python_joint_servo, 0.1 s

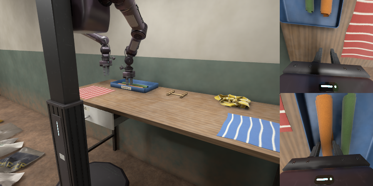R joints 58 -5 -98 40 -62 -17 44, 482 27 873, 0 -1 -100, 100 0 0, 41. L joints 66 48 -95 84 -65 -14 33, 472 275 949, 0 0 -100, -100 0 0, 27. Torso joints 946. Base. Camera -570 -779 1202, 80 53 -28, 56 -83 0
right.servo_j([1.017, -0.092, -1.706, 0.705, -1.087, -0.301, 0.763])
right.gripper.move(0.041)
left.servo_j([1.147, 0.841, -1.660, 1.460, -1.128, -0.236, 0.580])
left.gripper.move(0.027)
torso.move(0.946)
base.move(0.000, 0.000, 0.000)

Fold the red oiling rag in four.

right.servo_j([1.016, -0.084, -1.705, 0.714, -1.083, -0.303, 0.763])
right.gripper.move(0.042)
